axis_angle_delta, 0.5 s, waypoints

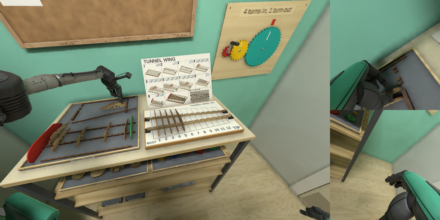R 301 -432 711, 0 0 -100, 100 0 0, 96, tips 15 -12 123, 21 106 124, 4 106 125, -13 107 122, -28 104 102. L 650 470 893, -10 -4 -99, -85 -52 11, 4, tips 15 -33 125, 16 -60 126, 6 -43 74, -10 -40 66, -22 -39 59. Base. Head 15 30. Camera 155 24 1280, 74 23 -63, 26 -96 -4

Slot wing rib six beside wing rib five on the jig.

right position: 0.0 0.0 0.0; thumb: 0.0 0.0 0.0; index: 0.0 0.0 0.0; ring: 0.0 0.0 0.0
left position: -0.1 0.0 -0.5; rotation: 0.25 -0.60 -0.76 0.6; gripper: 0.4; thumb: 0.0 0.0 0.0; index: 0.0 0.0 0.0; middle: 0.0 0.0 0.0; ring: 0.0 0.0 -0.1; little: 0.0 0.0 0.0
base: 0.0 0.0 0.0
